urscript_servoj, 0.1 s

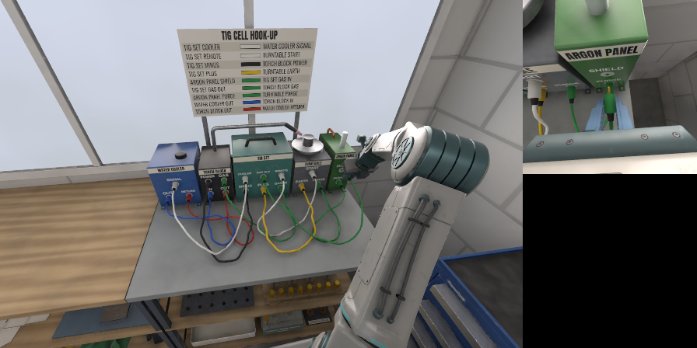R joints 49 36 19 87 9 34 -39, 627 -338 125, 50 -2 -87, -5 -100 -1, 17. Torso joints 477. Base. Head -11 37. Camera 9 134 653, 79 -15 -60, -18 -98 0
servoj([0.8537, 0.6246, 0.3315, 1.5163, 0.1529, 0.5910, -0.6790])
rq_move(215)
set_torso([0.477])
set_base([0.000, 0.000, 0.0000])
set_head([-0.1848, 0.6407])

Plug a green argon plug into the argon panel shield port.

servoj([0.8454, 0.6333, 0.3310, 1.5044, 0.1532, 0.5837, -0.6748])
rq_move(255)
set_base([0.000, 0.000, 0.0001])
